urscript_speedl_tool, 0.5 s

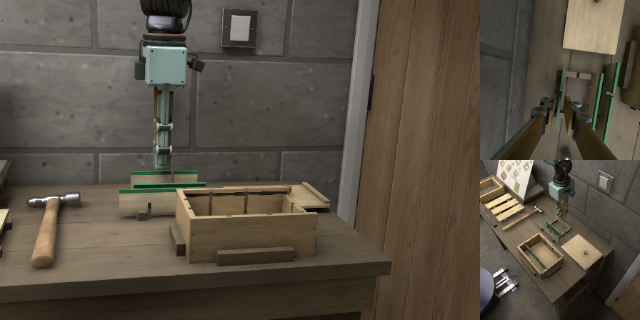R -154 298 1162, 0 100 0, 25 0 -97, 19. Camera 389, 1 25 97, 100 -6 0

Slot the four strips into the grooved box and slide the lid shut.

speedl(in_tool([0.000, -0.001, 0.054, 0.00, 0.00, -0.01]), a=5)
rq_move(227)
